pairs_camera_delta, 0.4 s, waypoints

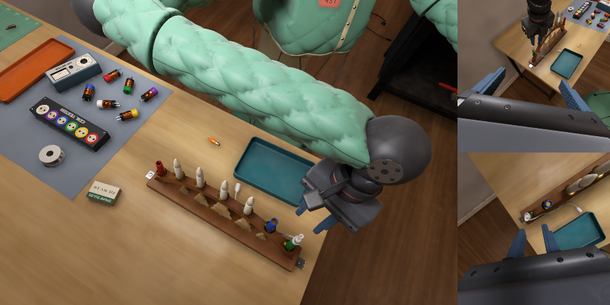R 153 122 499, -24 60 76, -65 -68 33, 33. L 415 21 417, -79 46 40, -5 -70 72, 110. Camera 680, 7 -49 -87

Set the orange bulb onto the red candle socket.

R: position x=-35 y=-48 z=+53 rotation rx=+3.3 ry=-10.6 rz=-26.2 | L: position x=+0 y=+0 z=+0 rotation rx=+0.0 ry=+0.1 rz=+0.0
